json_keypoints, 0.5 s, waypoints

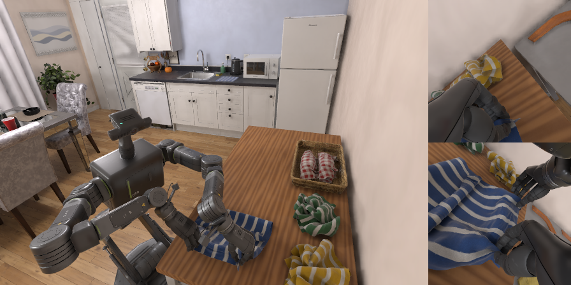R 472 -71 934, -1 0 -100, 97 26 -1, 1, tips 16 54 121, 20 70 125, 4 70 125, -13 64 122, -28 66 109. L 679 -28 934, 2 1 -100, -97 -26 -2, 0, tips 15 -28 124, 21 -44 124, 5 -43 123, -12 -46 122, -28 -49 109. Base. Camera 946 -458 1674, -56 68 -48, 79 61 -6
{"right": {"points": [472.7, -71.0, 1053.6, 462.1, -73.9, 933.7, 482.2, -68.5, 933.5], "thumb": [16.5, 53.7, 120.8], "index": [20.5, 69.6, 125.5], "middle": [4.2, 69.5, 125.4], "ring": [-12.8, 63.8, 122.0], "little": [-27.8, 66.2, 109.4]}, "left": {"points": [676.8, -28.9, 1054.2, 668.9, -30.5, 934.0, 688.6, -25.3, 934.4], "thumb": [14.9, -28.3, 124.1], "index": [21.4, -44.2, 123.5], "middle": [4.7, -43.2, 123.4], "ring": [-12.2, -46.5, 121.8], "little": [-27.6, -48.7, 109.1]}, "base": [0.0, 0.0, 0.000]}

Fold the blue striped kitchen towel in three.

{"right": {"points": [459.5, -22.0, 1127.9, 448.9, -24.9, 1008.0, 468.2, -19.7, 1007.8], "thumb": [16.8, 60.7, 117.4], "index": [20.3, 62.0, 123.7], "middle": [3.7, 63.8, 124.3], "ring": [-12.7, 63.9, 122.0], "little": [-27.8, 66.3, 108.7]}, "left": {"points": [662.5, 27.8, 1128.3, 654.9, 26.3, 1008.2, 674.3, 31.4, 1008.6], "thumb": [16.3, -45.3, 119.0], "index": [20.0, -38.0, 120.8], "middle": [4.1, -41.7, 123.0], "ring": [-12.2, -47.2, 121.8], "little": [-27.3, -48.8, 109.1]}}
